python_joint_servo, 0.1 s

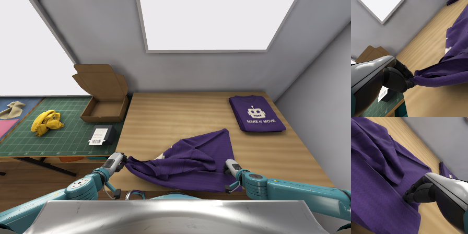R joints 19 63 -81 120 -11 -58 93, 263 -266 23, -8 0 -100, 100 -3 -8, 0, tips 14 52 123, 22 49 125, 4 48 125. L joints -15 61 -42 132 -24 -54 78, 286 251 100, 17 -1 -99, -98 8 -17, 0, tips 11 -43 123, 21 -55 125, 5 -57 125. Torso joints 399. Base. Head 0 52. Camera 115 0 688, 62 0 -79, 0 -100 0
right.servo_j([0.326, 1.092, -1.410, 2.088, -0.190, -1.005, 1.621])
right.gripper.move(0.000)
right.move_thumb(0.014, 0.052, 0.123)
right.move_index(0.022, 0.049, 0.125)
right.move_middle(0.004, 0.048, 0.125)
left.servo_j([-0.267, 1.065, -0.738, 2.309, -0.416, -0.941, 1.363])
left.gripper.move(0.000)
left.move_thumb(0.011, -0.043, 0.123)
left.move_index(0.021, -0.055, 0.125)
left.move_middle(0.005, -0.057, 0.125)
torso.move(0.399)
base.move(0.000, 0.000, 0.000)
head.move(0.000, 0.908)

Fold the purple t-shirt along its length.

right.servo_j([0.321, 1.106, -1.404, 2.117, -0.207, -1.018, 1.628])
right.move_thumb(0.021, 0.088, 0.101)
right.move_index(0.018, 0.024, 0.111)
right.move_middle(0.005, 0.035, 0.117)
left.servo_j([-0.267, 1.065, -0.737, 2.309, -0.416, -0.942, 1.363])
left.move_thumb(0.020, -0.078, 0.102)
left.move_index(0.019, -0.031, 0.112)
left.move_middle(0.005, -0.044, 0.118)
